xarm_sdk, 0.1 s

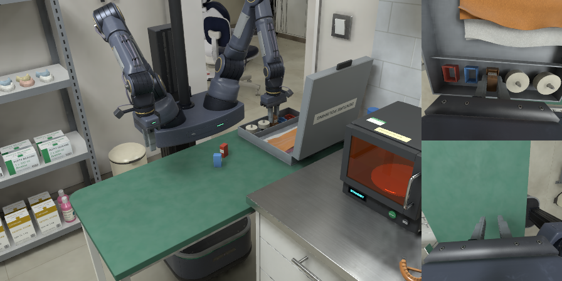R 378 -354 160, 0 0 -100, -100 -1 0, 27. L 306 257 43, 0 0 -100, 2 -100 0, 19. Base. Camera 1493 -766 804, -76 44 -48, 53 84 -6
right.set_servo_cartesian([378.4, -354.1, 160.2, -179.7, 0.1, -89.7])
right.set_gripper_position(209)
left.set_servo_cartesian([305.8, 257.2, 43.4, -179.7, -0.1, 1.0])
left.set_gripper_position(150)
base.move(0.0, 0.0, 0.0)

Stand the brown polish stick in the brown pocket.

right.set_servo_cartesian([378.5, -353.9, 160.2, -179.8, 0.2, -89.7])
left.set_servo_cartesian([306.2, 257.7, 43.1, -179.7, 0.0, 1.0])
left.set_gripper_position(227)
base.move(0.0, -0.1, 0.0)
